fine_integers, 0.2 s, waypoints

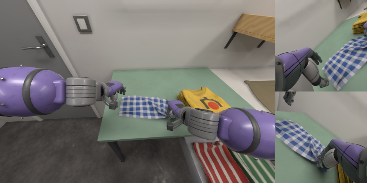R 436 -163 829, 14 0 -99, 99 2 14, 0, tips 15 37 126, 22 49 125, 6 52 127, -13 48 121. L 481 88 906, 16 -5 -99, -93 31 -17, 62, tips 15 -9 125, 21 -85 126, 3 -85 125, -13 -86 121. Base. Head 0 45. Camera 186 0 1251, 71 0 -71, 0 -100 0
43593,-16283,82913,21262,21745,1527,0,1523,3660,12560,2174,4852,12510,650,5250,12741,-1287,4785,12130,48133,8829,90551,-17698,24605,-2095,6162,1518,-856,12466,2099,-8530,12553,348,-8507,12508,-1276,-8608,12124,0,0,0,-15,7838

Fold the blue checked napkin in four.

43328,-16278,82913,21260,21747,1525,0,1567,3371,12304,2120,6178,12519,428,6253,12581,-1338,6418,12237,48132,8827,90550,-17698,24605,-2094,6174,1520,-836,12464,2095,-8547,12553,351,-8525,12511,-1271,-8548,12119,12,1,-1,-16,7834
